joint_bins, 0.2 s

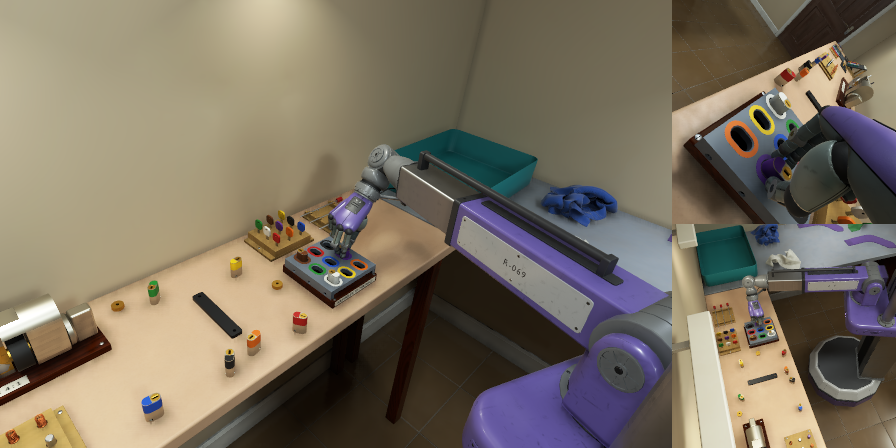R joints -6 88 156 39 -98 -117, 636 172 62, 12 11 -99, -53 85 3, 15, tips 16 32 122, 24 64 123, 6 61 123, -8 28 65, -18 30 57. Torso joints 644. Base. Camera -134 577 684, 76 -37 -54, -39 -92 8

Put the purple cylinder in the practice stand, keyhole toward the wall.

128 129 128 128 128 129 46 128 127 128 128 129 128 128 129 128 130 128 128 128 129 128 128 128 128 128
